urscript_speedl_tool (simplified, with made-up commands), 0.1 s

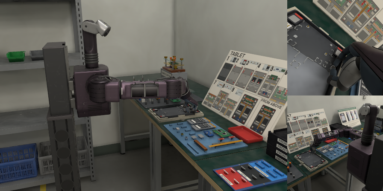R 245 553 1490, -12 99 1, 96 11 26, 3, tips 15 27 90, 15 48 92, 6 38 54, -8 35 48, -18 35 43. Base. Camera 565, -1 28 96, 100 2 0

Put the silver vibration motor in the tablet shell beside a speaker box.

speedl(in_tool([0.000, 0.000, 0.000, 0.00, 0.00, 0.00]), a=5)
rq_move(238)
set_thumb([0.000, 0.000, 0.000])
set_index([0.000, 0.024, 0.000])
set_middle([0.000, 0.000, 0.000])
set_ring([0.000, 0.000, 0.000])
set_little([0.000, 0.000, 0.000])
set_base([0.000, 0.000, 0.00])
